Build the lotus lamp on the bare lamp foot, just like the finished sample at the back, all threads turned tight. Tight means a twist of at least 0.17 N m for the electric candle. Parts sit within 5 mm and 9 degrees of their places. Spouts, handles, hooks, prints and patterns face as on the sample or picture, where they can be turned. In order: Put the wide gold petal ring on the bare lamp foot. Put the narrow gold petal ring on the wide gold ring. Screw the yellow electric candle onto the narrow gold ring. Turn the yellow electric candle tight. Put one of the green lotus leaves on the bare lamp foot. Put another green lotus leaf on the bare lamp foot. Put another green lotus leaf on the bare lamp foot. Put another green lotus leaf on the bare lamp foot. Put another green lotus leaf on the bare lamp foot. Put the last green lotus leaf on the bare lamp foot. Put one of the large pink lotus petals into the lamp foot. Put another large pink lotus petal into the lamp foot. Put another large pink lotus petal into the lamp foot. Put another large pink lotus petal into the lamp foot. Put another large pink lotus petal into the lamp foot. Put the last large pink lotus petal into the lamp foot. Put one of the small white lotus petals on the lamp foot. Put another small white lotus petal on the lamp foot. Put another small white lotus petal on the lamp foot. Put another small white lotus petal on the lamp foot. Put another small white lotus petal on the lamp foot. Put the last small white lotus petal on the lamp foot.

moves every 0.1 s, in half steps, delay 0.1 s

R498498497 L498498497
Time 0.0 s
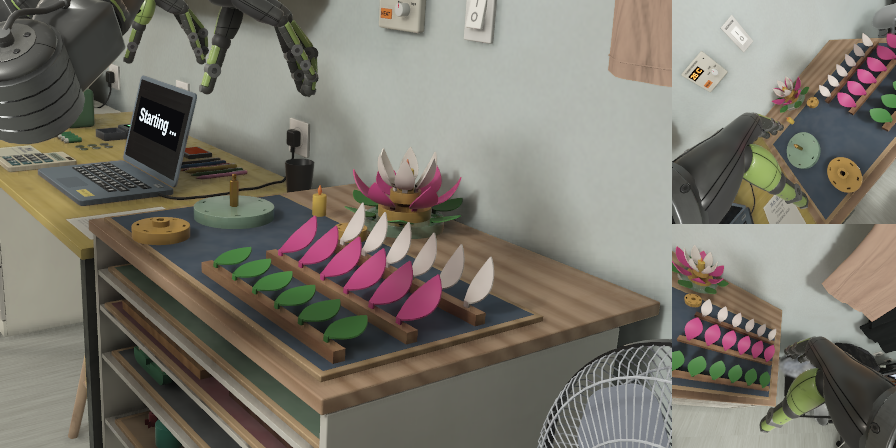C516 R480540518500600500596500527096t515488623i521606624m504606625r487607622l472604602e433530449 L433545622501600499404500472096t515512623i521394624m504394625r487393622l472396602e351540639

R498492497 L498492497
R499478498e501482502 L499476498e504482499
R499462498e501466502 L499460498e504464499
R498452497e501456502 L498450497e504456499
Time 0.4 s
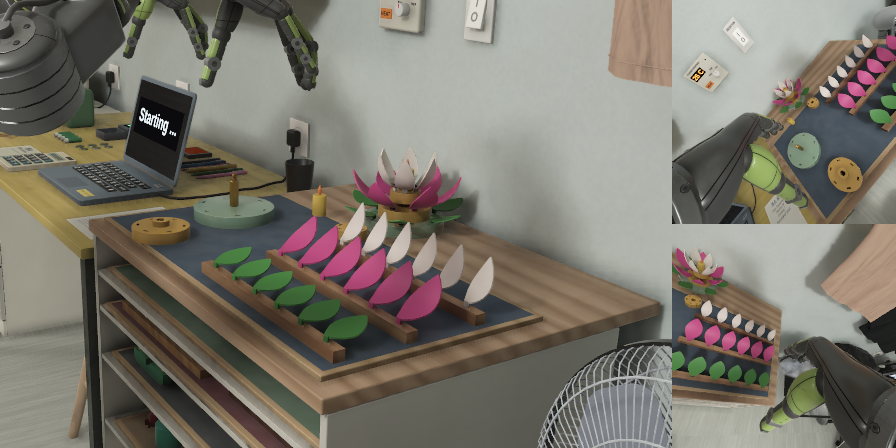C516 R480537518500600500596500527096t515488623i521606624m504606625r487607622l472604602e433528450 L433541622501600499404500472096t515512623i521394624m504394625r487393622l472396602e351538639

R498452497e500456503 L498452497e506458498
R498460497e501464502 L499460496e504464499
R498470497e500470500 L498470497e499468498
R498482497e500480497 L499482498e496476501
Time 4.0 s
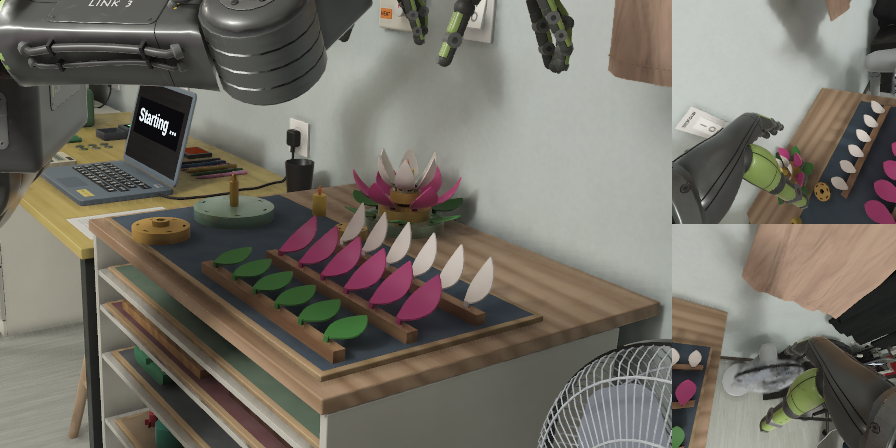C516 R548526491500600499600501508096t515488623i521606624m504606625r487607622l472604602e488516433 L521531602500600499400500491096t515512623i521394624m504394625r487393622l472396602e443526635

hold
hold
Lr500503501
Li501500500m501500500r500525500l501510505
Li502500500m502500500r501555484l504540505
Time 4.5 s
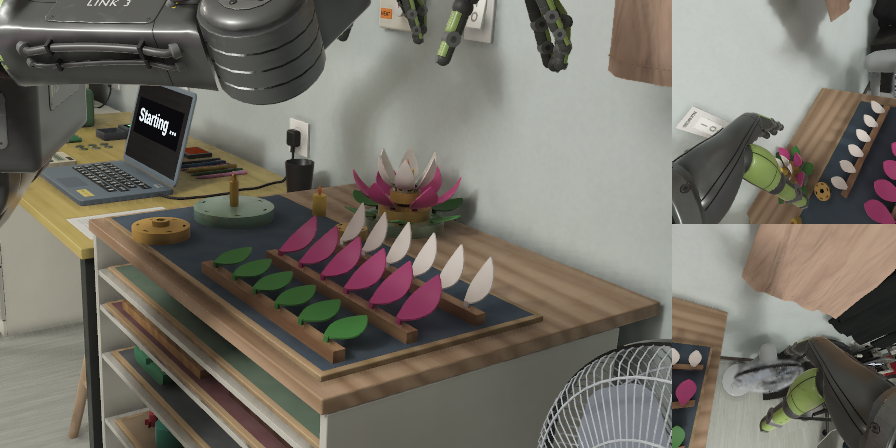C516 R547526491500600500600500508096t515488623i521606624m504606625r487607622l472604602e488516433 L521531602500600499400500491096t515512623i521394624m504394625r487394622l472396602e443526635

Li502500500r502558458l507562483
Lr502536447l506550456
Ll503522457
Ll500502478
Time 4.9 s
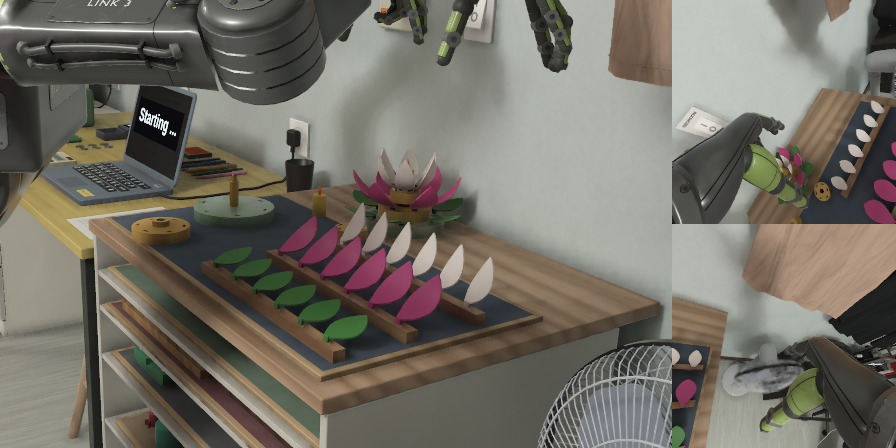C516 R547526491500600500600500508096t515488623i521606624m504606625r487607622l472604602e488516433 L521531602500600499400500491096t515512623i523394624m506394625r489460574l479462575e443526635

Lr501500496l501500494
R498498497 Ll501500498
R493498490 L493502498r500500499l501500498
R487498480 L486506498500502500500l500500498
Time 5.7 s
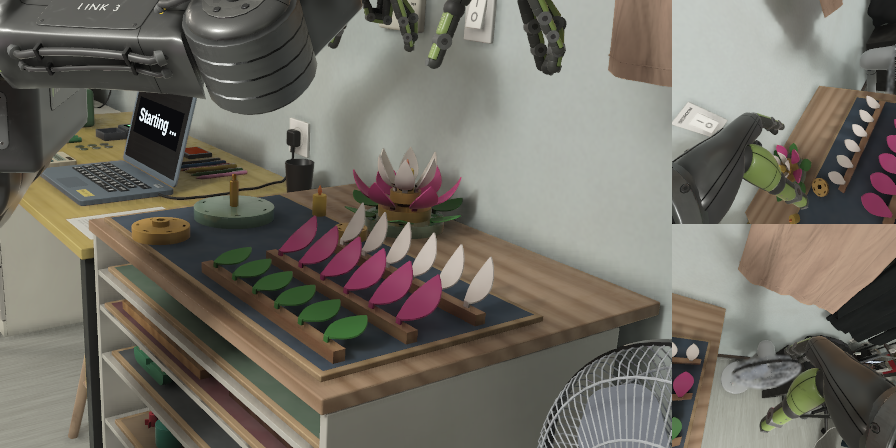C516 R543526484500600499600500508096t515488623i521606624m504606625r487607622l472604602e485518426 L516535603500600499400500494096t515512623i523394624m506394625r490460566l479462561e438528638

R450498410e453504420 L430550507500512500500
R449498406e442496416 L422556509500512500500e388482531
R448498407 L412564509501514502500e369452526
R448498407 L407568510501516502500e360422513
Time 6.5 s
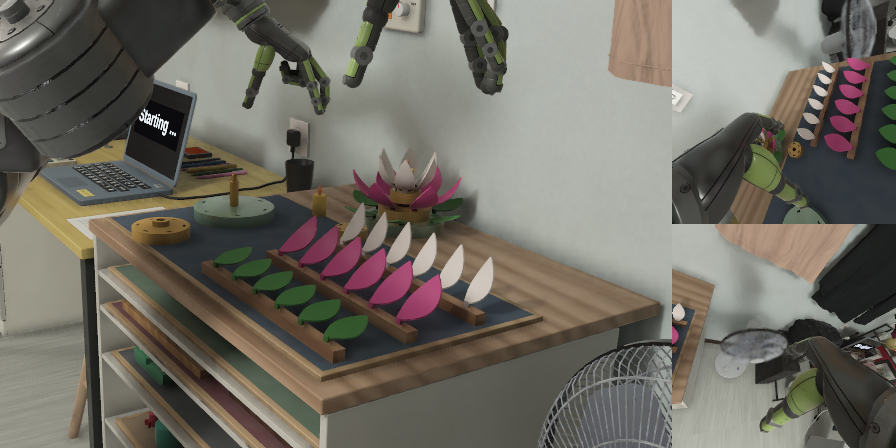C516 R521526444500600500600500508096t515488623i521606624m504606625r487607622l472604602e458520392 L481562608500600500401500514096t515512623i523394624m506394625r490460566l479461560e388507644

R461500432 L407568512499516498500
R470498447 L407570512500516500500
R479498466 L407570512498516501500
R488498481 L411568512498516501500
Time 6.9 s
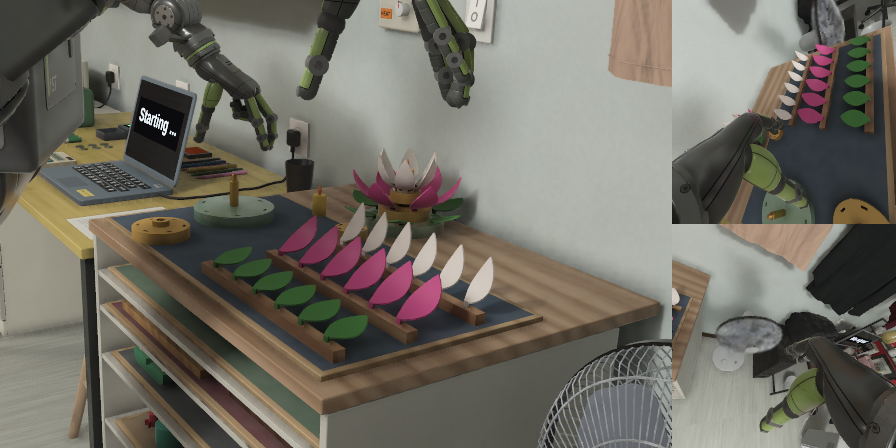C516 R513526429500600500600500508096t515488623i521606624m504606625r487607622l472604602e442519384 L460578610500600500403500526096t515512623i523394624m506394625r490460566l479461560e373492636

R497498492 L420562513500514500500
L427556512500512500500
L437548510500512500500
L446540505500510500500
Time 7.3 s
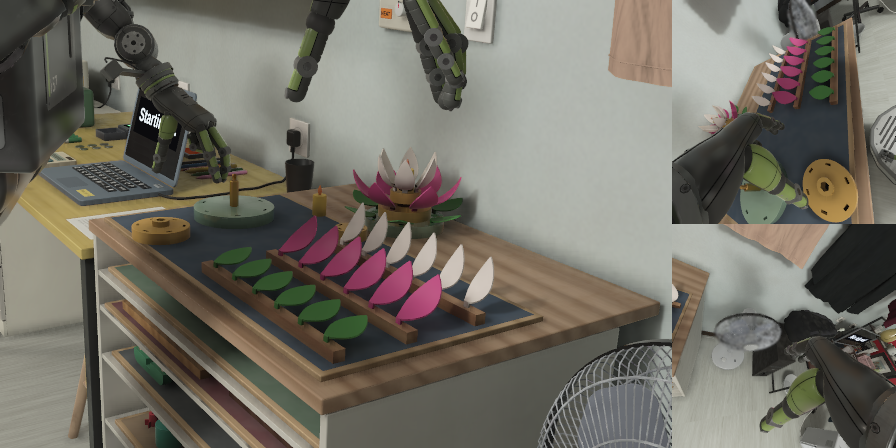C516 R511526426499600500600501508096t515488623i521606624m504606625r487607622l472604602e439519383 L441592613500600500406500535096t515512623i523394624m506394625r490460566l479461560e365492632

L458532504500508500500
L471526502500506500500
L483520500500504500500
L491516502
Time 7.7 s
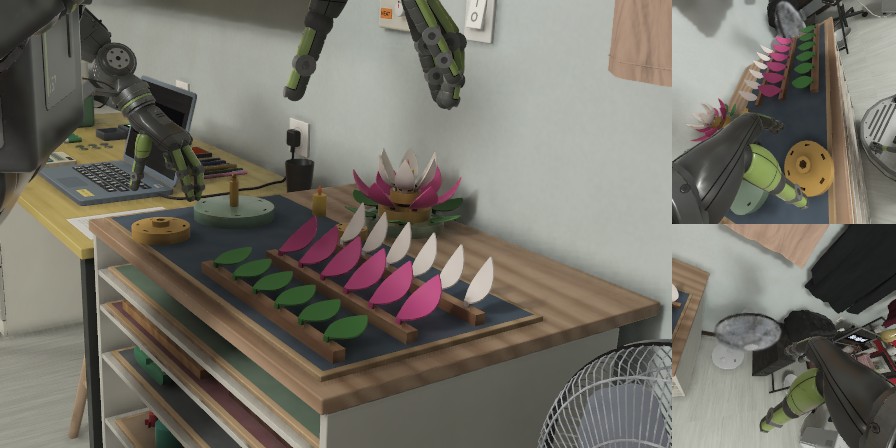C516 R511526426500600500600500508096t515488623i521606624m504606625r487607622l472604602e439519383 L432600614501600500409501541096t515512623i523394624m506394625r490460566l479461560e356501628

L497512502
L500508500
R500500500
hold
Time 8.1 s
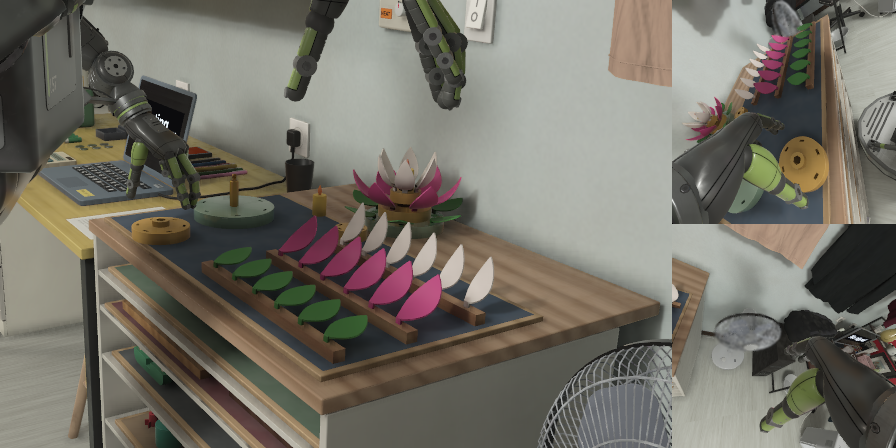C516 R511526426499600500600501508096t515488623i521606624m504606625r487607622l472604602e439519383 L430603614501600500409501542096t515512623i523394624m506394625r490460566l479461560e355503628

hold
hold
hold
L500506500
L500516500
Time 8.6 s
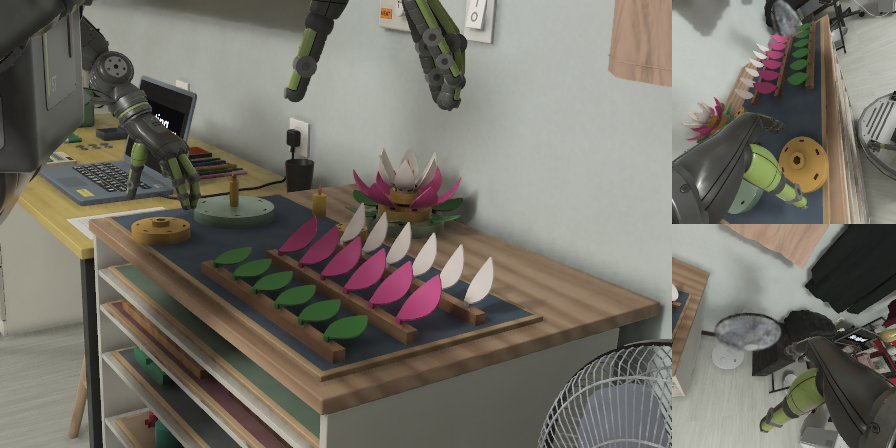C516 R511526426499600500600501508096t515488623i521606624m504606625r487607622l472604602e439519383 L430603614501600500409500542096t515512623i523394624m506394625r490460566l479461560e355503629

L501528502
L501534502
L501532502
L500524500
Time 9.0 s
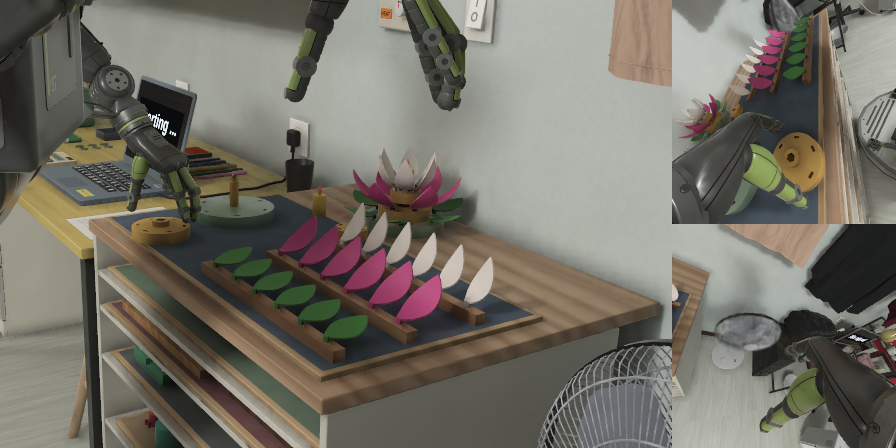C516 R511526426499600500600501508096t515488623i521606624m504606625r487607622l472604602e439519383 L431610614500600500409500542096t515512623i523394624m506394625r490460566l479461560e358506631

L500522500501500502500
L500520500
L500516500
L500510500
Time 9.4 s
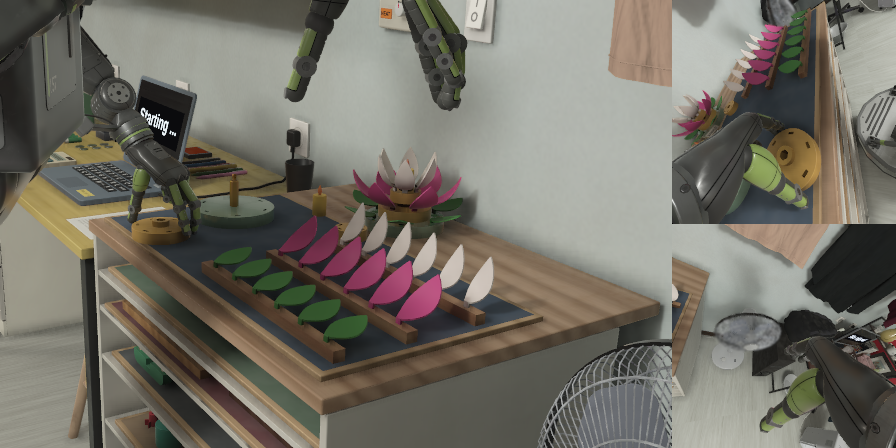C516 R511526426499600500600501508096t515488623i521606624m504606625r487607622l472604602e439519383 L431615615500600500409500542096t515512623i523394624m506394625r490460566l479461560e361509634

L500504500
hold
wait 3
Lt500495501i500508501m500505500
hold
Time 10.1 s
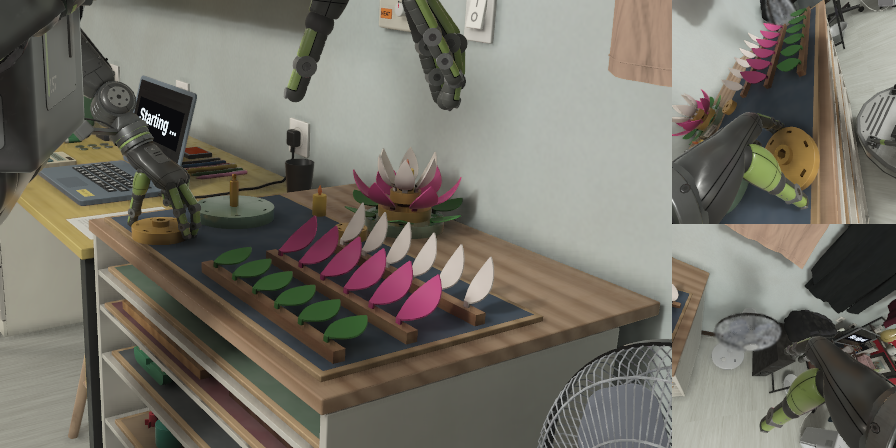C516 R511526426499600500600501508096t515488623i521606624m504606625r487607622l472604602e439519383 L431616614500600500409500542096t515512623i523394624m506394625r490460566l479461560e362510634

Lt500495501i500504501m500505500
Lt500497501i500499501m500505500
Lm501500500
Lt500488502i500508501m500504500r500500499l500500499
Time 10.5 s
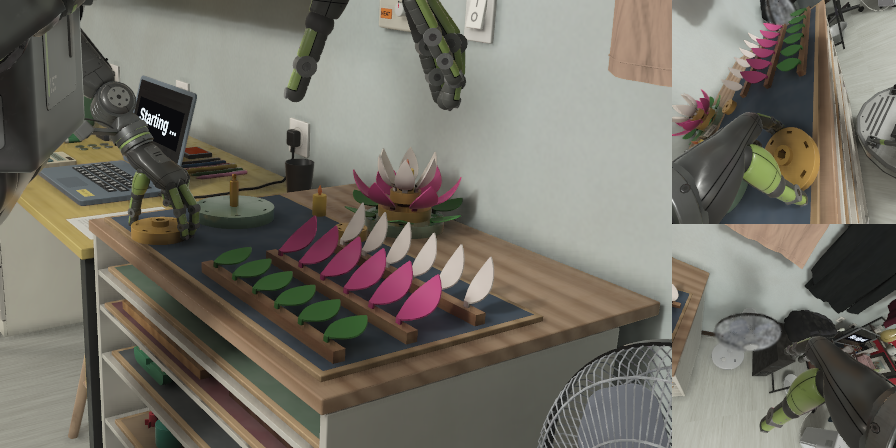C516 R511526426499600500600501508096t515488623i521606624m504606625r487607622l472604602e439519383 L430616614500600500409500542096t515510623i524398625m506399625r490460566l479461560e362510634

Lt500478503i500514502m500508501r500500497l500500497
Lt501472503i499516502m500513501l501500497
Lr500500497
Lr500500497l501499498
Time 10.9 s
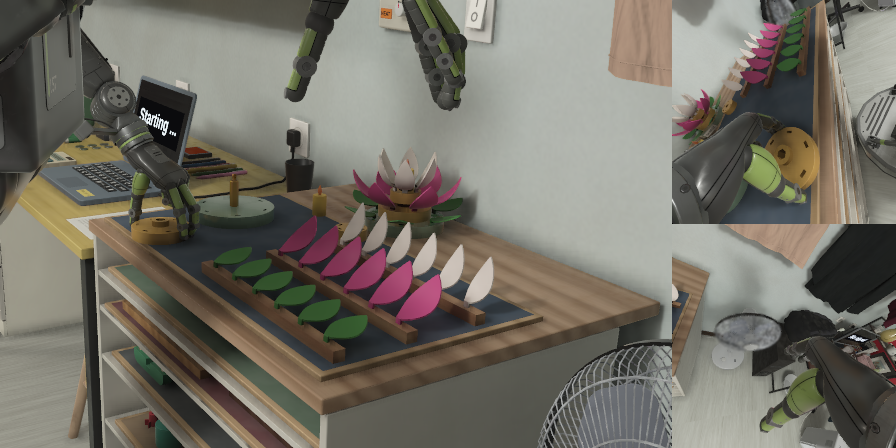C516 R511526426499600500600501508096t515488623i521606624m504606625r487607622l472604602e439519383 L431616614500600500409500542093t515508624i524400625m506399625r490460563l479461557e362510634

L500498500m500512500l501500498
L500494500r500500497l500500498
L503480500l500500498
L505460504r500499497l500500498
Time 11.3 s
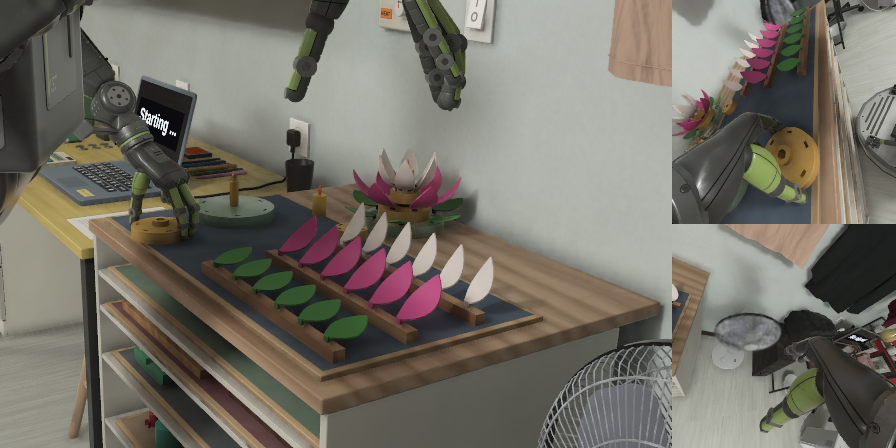C516 R511526426499600500600501508096t515488623i521606624m504606625r487607622l472604602e439519383 L430615615500600501409500542093t515507624i524400625m506400625r490460560l479460555e362510634

L510440510
L517424520500496500500r500499498l500499498
L526426531500494500500
L537442542500492500500
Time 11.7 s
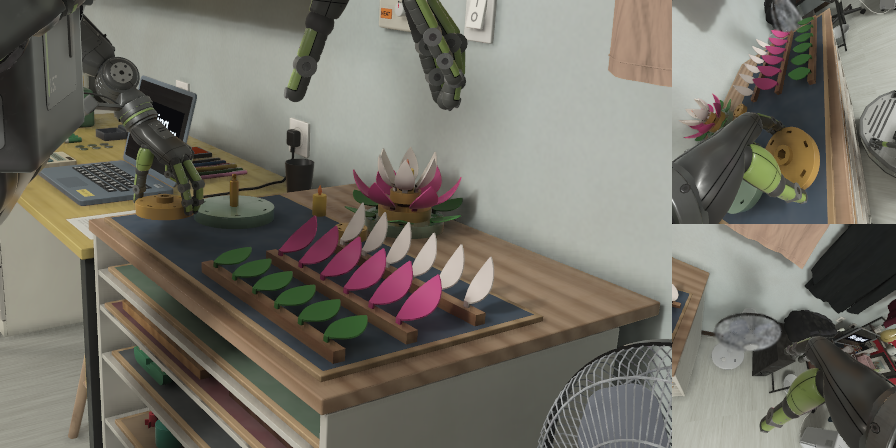C516 R511526426499600500600501508096t515488623i521606624m504606625r487607622l472604602e439519383 L433603617500600500409500540093t515507624i524400625m506400625r490459558l479460553e357503630

L546460555500490500500r500499499l500499499
L556470568500490500500
L561478572500488500500
L559484568500488500500r499499499
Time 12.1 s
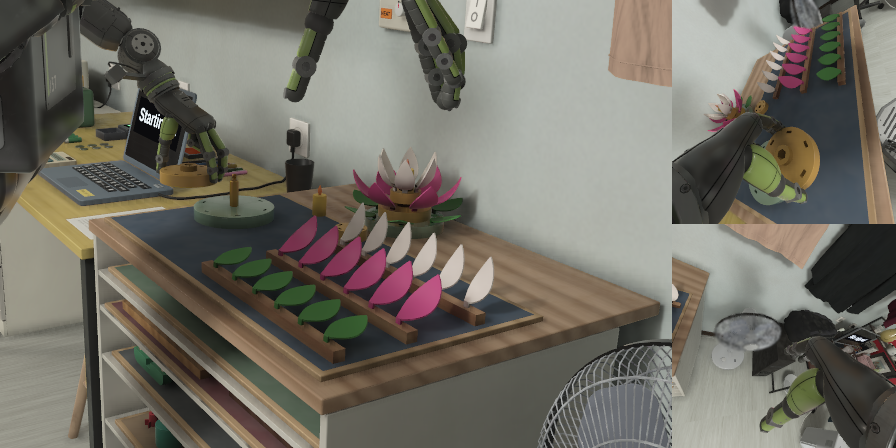C516 R511526426499600500600501508096t515488623i521606624m504606625r487607622l472604602e439519383 L444593631500600500406500533093t515507624i524400625m506400625r490458556l478458551e361504633

L551490562500490500500
L543498550500490500500
L533504538502492499500
L523502528
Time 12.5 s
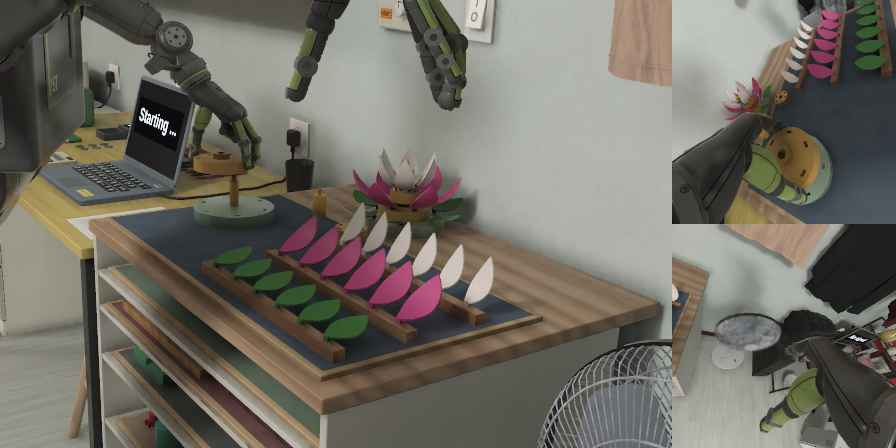C516 R511526426499600500600501508096t515488623i521606624m504606625r487607622l472604602e439519383 L454592642499600499403499526093t515507624i524400625m506400625r490457556l478458551e368507637

L515498516502498499500
L505500506
L500502500
hold
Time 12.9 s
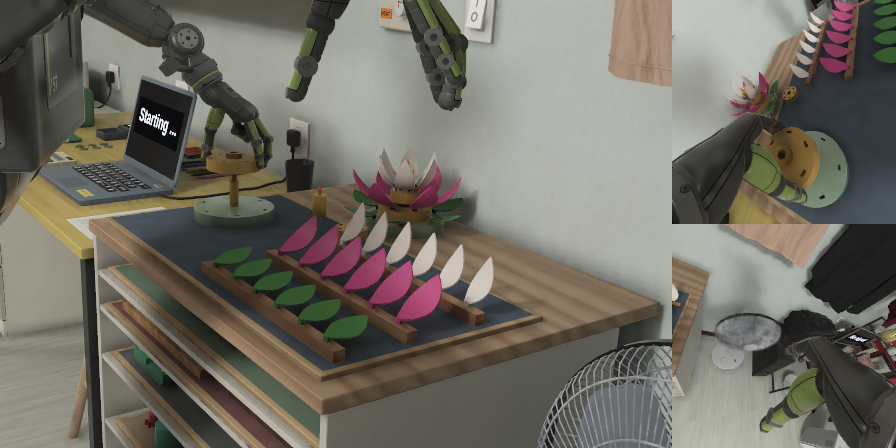C516 R511526426499600500600501508096t515488623i521606624m504606625r487607622l472604602e439519383 L458593647500600500403500524093t515507624i524400625m506400625r490457556l478458551e371509639

L499498498
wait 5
L499496498
hold
hold
hold
L500500497500498500500
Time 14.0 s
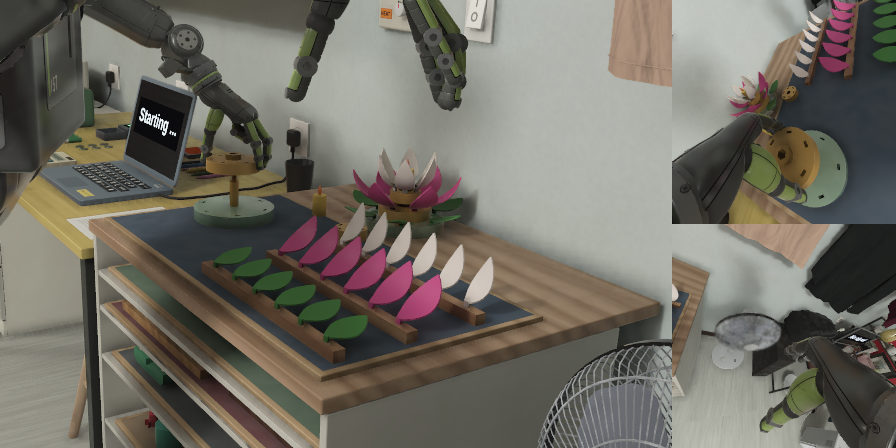C516 R511526426499600500600501508096t515488623i521606624m504606625r487607622l472604602e439519383 L458593647500600500403500524093t515507624i524400625m506400625r490457556l478458551e371509639

L502504496
L503504498
L503504498500498500500
L502506499
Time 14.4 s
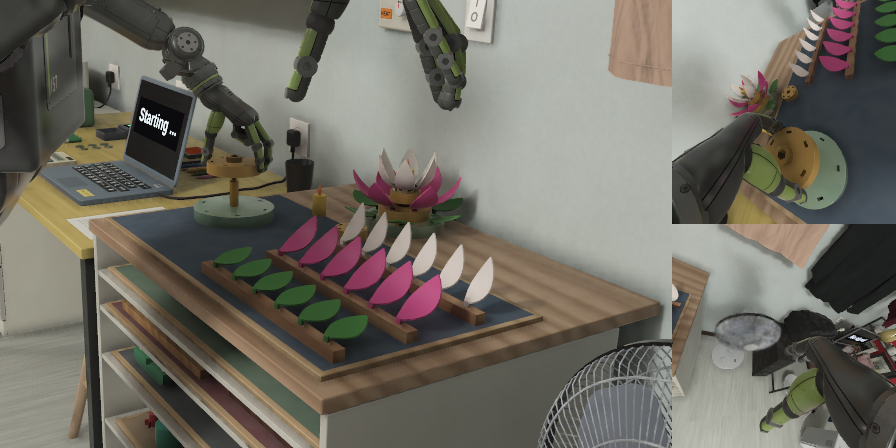C516 R511526426499600500600501508096t515488623i521606624m504606625r487607622l472604602e439519383 L459594646500600500403500523093t515507624i524400625m506400625r490457556l478458551e372509639

L499508498
L499508498
L499508498
L500508500
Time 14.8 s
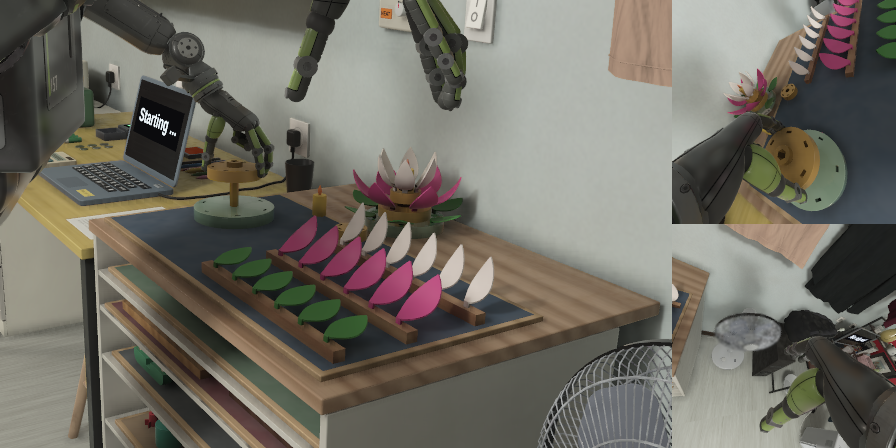C516 R511526426499600500600501508096t515488623i521606624m504606625r487607622l472604602e439519383 L459597646500600500402500522093t515507624i524400625m506400625r490457556l478458551e373509640

L500508500
L500508500
L499506498
L499508498
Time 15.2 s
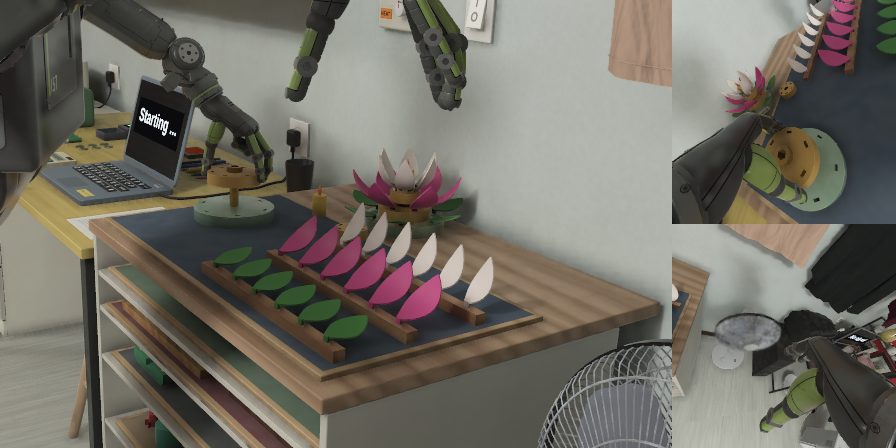C516 R511526426499600500600501508096t515488623i521606624m504606625r487607622l472604602e439519383 L459599646500600500403500522093t515508624i524400625m506400625r490457556l478458551e374510640

L500508500
L502508499
L499508498
L499508498
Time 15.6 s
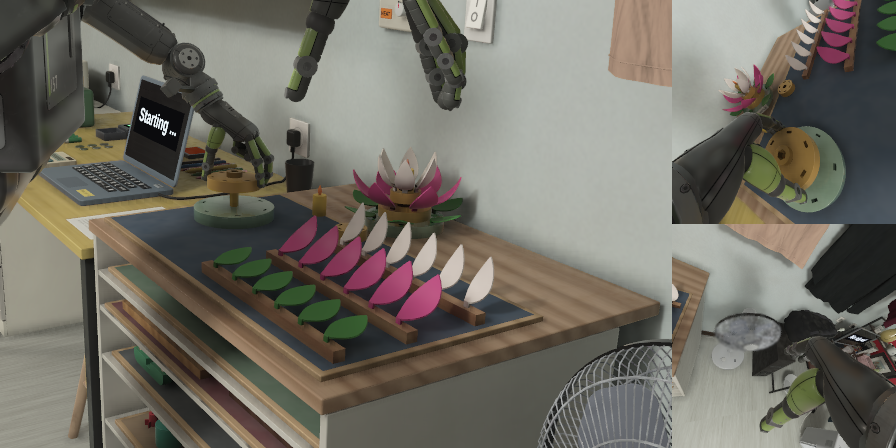C516 R511526426499600500600501508096t515488623i521606624m504606625r487607622l472604602e439519383 L459602646500600500402500522093t515508624i524400625m506400625r490457556l478458551e375511641

L500508497
L500508497
L500508500
L500508500
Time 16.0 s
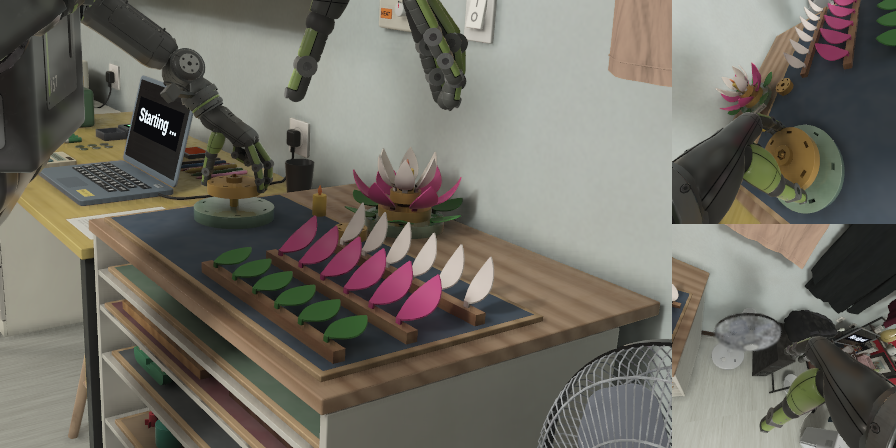C516 R511526426499600500600501508096t515488623i521606624m504606625r487607622l472604602e439519383 L459604646500600500403500522093t515508624i524400625m506400625r490457556l478458551e376512641

L499508498
L499508498
L500508500
L502506499
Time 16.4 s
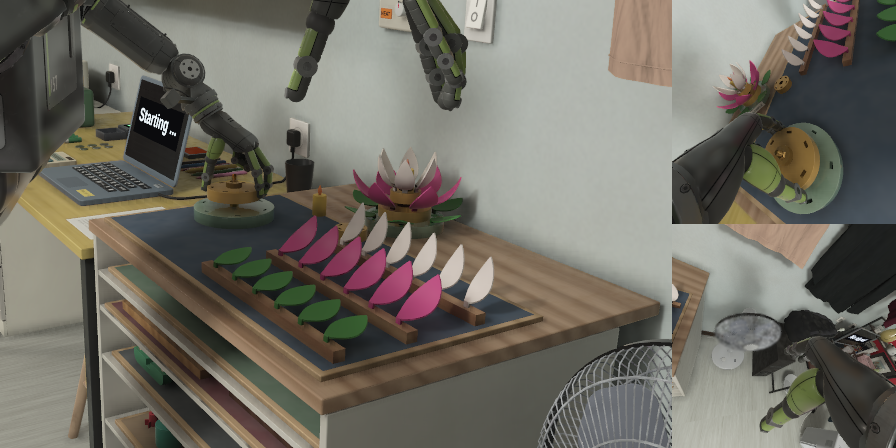C516 R511526426499600500600501508096t515488623i521606624m504606625r487607622l472604602e439519383 L458606646500600500402500522093t515508624i524400625m506400625r490457556l478458551e377512642

L500506497
L499508498
L500508500
L500508500
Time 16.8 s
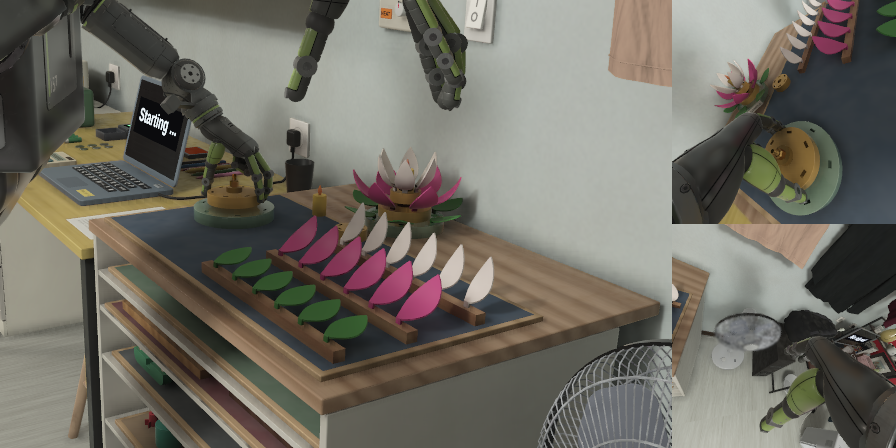C516 R511526426499600500600501508096t515488623i521606624m504606625r487607622l472604602e439519383 L459609646500600500403500522093t515508624i524400625m506400625r490457556l478458551e378513642

L499508498
hold
hold
L500498500
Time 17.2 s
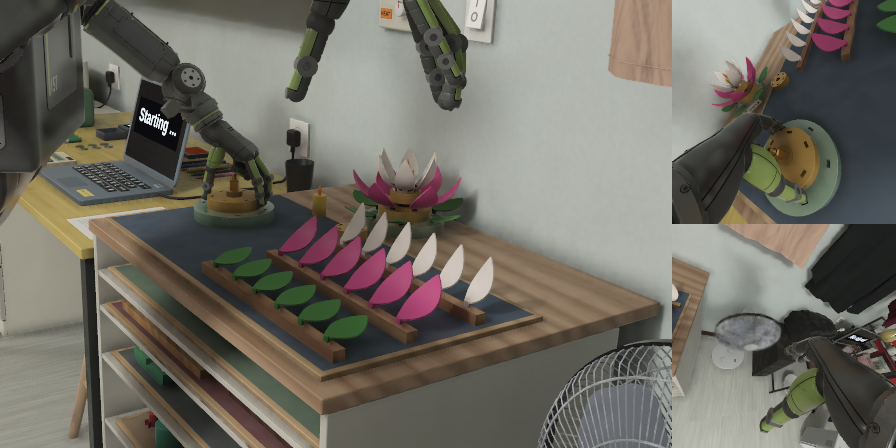C516 R511526426499600500600501508096t515488623i521606624m504606625r487607622l472604602e439519383 L459610646500600500403500522093t515508624i524400625m506400625r490457556l478458551e378514642

hold
Lt500480503i499510502m500509501
Lt500493501i500503500m500503500
Lt500501500i500499500m500499500
Lt500503499i500498500m500497500
Lt500504499i500496500m500495500
L499498498i500496499m500495500r500500503l501502504
Lm500497500r500501503l500501503
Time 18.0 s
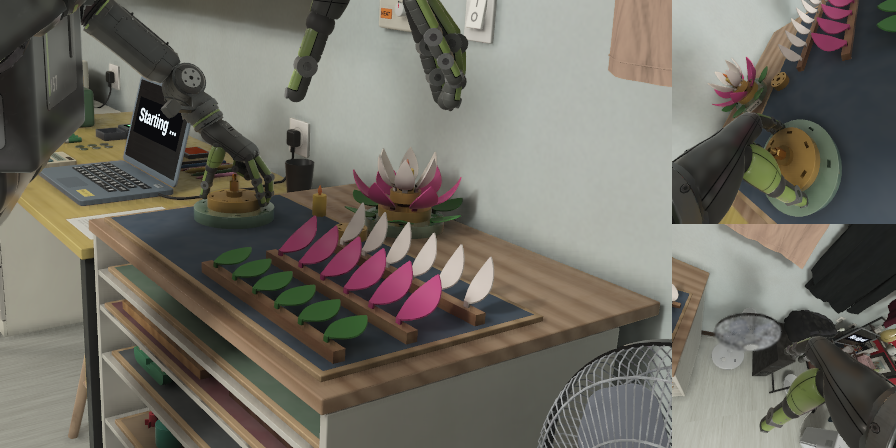C516 R511526426499600500600501508096t515488623i521606624m504606625r487607622l472604602e439519383 L459610646500600500403500522096t515512623i524396625m506395625r490457556l478458551e378514642

Lr500502507l501502506
Lt500499500r500501503l500500503
Lr500500502l500500503
Lr500500502l500500502
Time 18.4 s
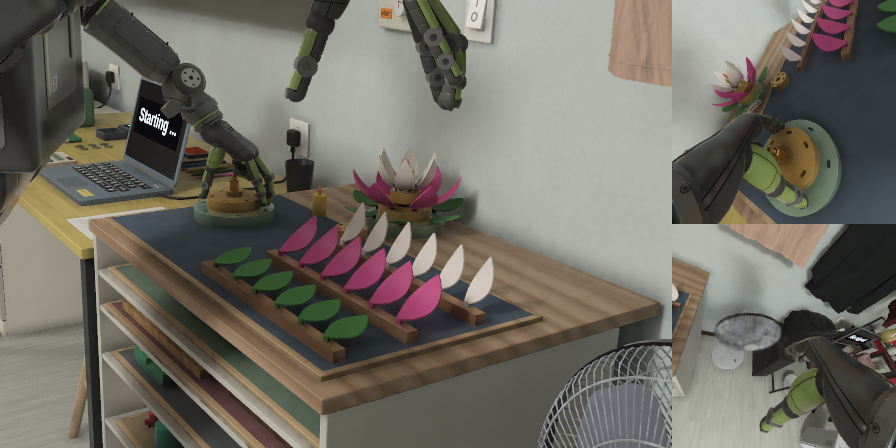C516 R511526426499600500600501508096t515488623i521606624m504606625r487607622l472604602e439519383 L459610646500600500403500522096t515512623i524394624m506394625r490459562l478460557e378514642

hold
Lr500500502
Lr500500502l501500501
hold
hold
Lr500501501
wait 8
L500490500
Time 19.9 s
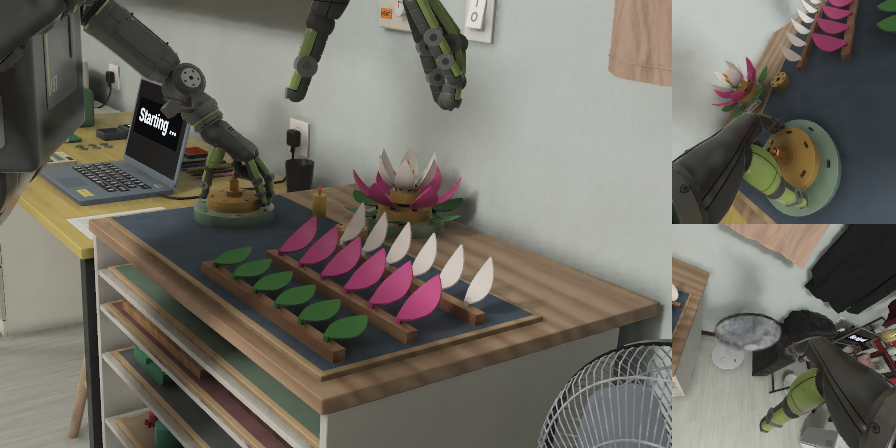C516 R511526426499600500600501508096t515488623i521606624m504606625r487607622l472604602e439519383 L459610646500600500403500522096t515512623i524394624m506394625r490460566l479461559e378514642

L500480500
L500462497
L500448497500496500500
L506446495500490500500
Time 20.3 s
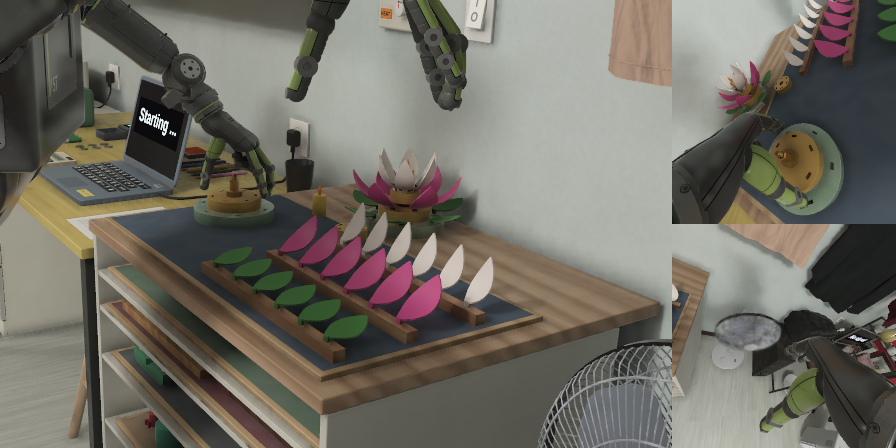C516 R511526426499600500600501508096t515488623i521606624m504606625r487607622l472604602e439519383 L459604646500600500402500522096t515512623i524394624m506394625r490460566l479461559e377512642

L511454494501482502500
L518472494501476502500
L520490493500474500500
L522498489500472500500
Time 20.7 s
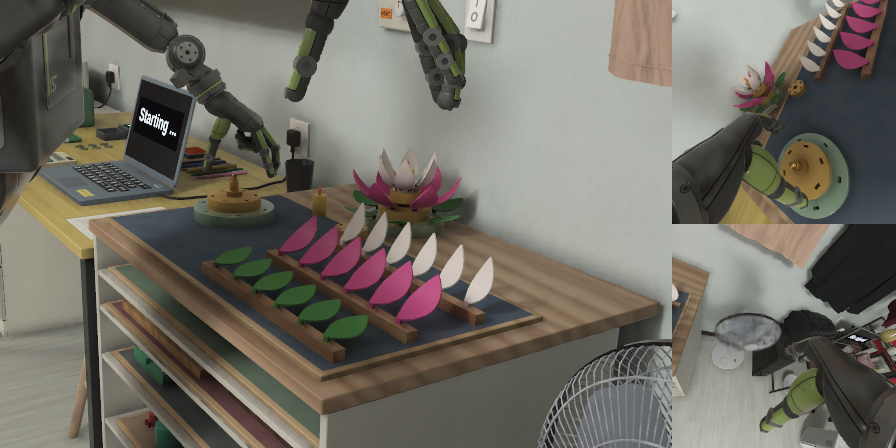C516 R511526426499600500600501508096t515488623i521606624m504606625r487607622l472604602e439519383 L462596645500600501400499508096t515512623i524394624m506394625r490460566l479461559e376505640

L522498489500472500500e516494505
L520498490500472500500e501520504
L521496492500470500500e494534505
L522498489500468500500
